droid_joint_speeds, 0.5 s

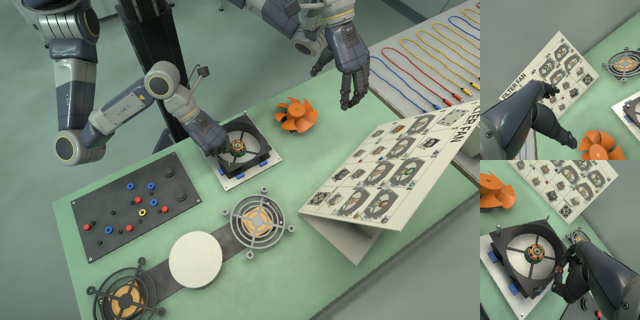R joints 28 53 -72 116 33 -92 41, 437 -27 66, 0 0 -100, 91 41 0, 6, tips 18 32 106, 18 61 108, 7 45 63, -10 42 56, -22 42 51. L joints 34 71 -32 98 42 -115 23, 527 243 241, 0 0 -100, -100 0 0, 96, tips 15 12 123, 21 -106 124, 4 -106 125, -13 -107 122, -28 -104 102. Torso joints 550. Base. Camera 785 -153 680, -40 24 -88, 51 86 0

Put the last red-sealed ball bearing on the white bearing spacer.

[-0.50, 0.03, 0.00, -0.31, -0.23, -0.01, 0.34, 1.00, 0.000, 0.000, 0.000, 0.000, 0.000, 0.000, 0.000, 0.000, 0.000, 0.000, 0.000, 0.000, 0.000, 0.000, 0.000, 0.00, 0.00, 0.00, 0.00, 0.00, 0.00, 0.00, 0.00, 0.000, 0.000, 0.000, 0.000, 0.000, 0.000, 0.000, 0.000, 0.000, 0.000, 0.000, 0.000, 0.000, 0.000, 0.000, 0.001, 0.000, 0.000, 0.000]
